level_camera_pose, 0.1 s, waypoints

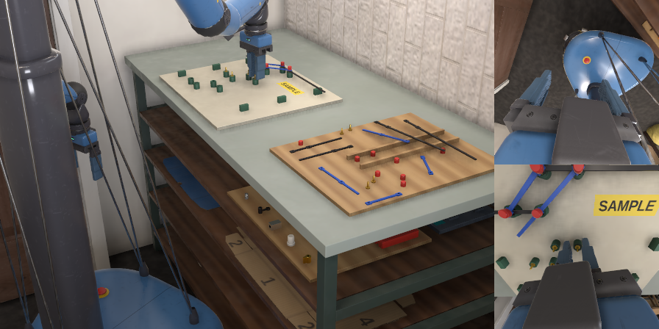R 4 687 1892, 0 100 0, 59 0 -81, 22. L -486 880 1685, 0 100 0, 79 0 -62, 94. Base. Camera 1508, -2 46 89, 100 4 0
R501672723500600500559500419022 L378720671500600500579500438094 B500500500

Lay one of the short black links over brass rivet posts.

R501668722501600500559500419022 B500501500
